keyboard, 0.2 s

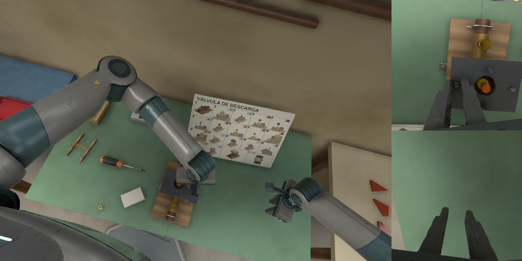R 378 889 133, 0 100 0, 48 0 88, 31. L 76 895 207, 0 100 0, -100 0 0, 17. Base. Camera 1037, 9 89 45, 100 -10 0

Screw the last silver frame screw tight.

L> f1 q23
